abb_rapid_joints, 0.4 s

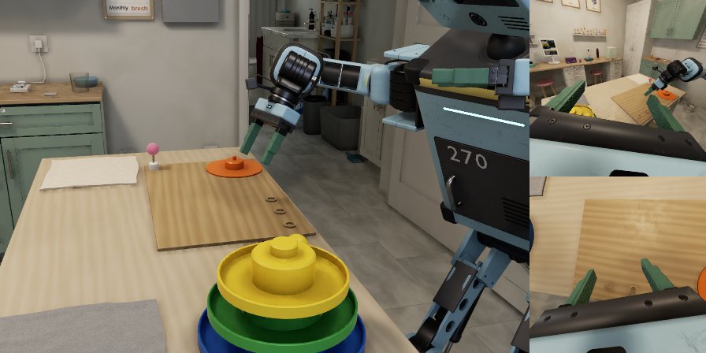R joints 113 88 -74 138 -108 78 55, 434 -375 140, 52 -3 -86, -7 -100 0, 80. L joints 84 37 -19 143 -114 65 18, 413 74 369, 52 -85 -7, -84 -51 -19, 110. Torso joints 383. Base. Camera 1109 558 493, -57 -75 -33, -80 60 2
T_ROB_R: MoveAbsJ [112.8,88.1,-74.3,138.0,-108.1,78.4,55.5], vmax, fine, tool0;
T_ROB_R: g_MoveTo 79.8;
T_ROB_L: MoveAbsJ [83.9,36.5,-19.5,143.3,-113.9,64.5,17.7], vmax, fine, tool0;
T_ROB_L: g_MoveTo 110.0;
Set_torso [383.5];
Set_base [0.0,0.0,0.0];

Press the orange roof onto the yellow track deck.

T_ROB_R: MoveAbsJ [115.2,105.1,-78.8,137.6,-107.1,74.1,50.5], vmax, fine, tool0;
T_ROB_L: MoveAbsJ [84.3,36.4,-19.5,143.3,-113.8,64.8,17.9], vmax, fine, tool0;
Set_torso [382.1];
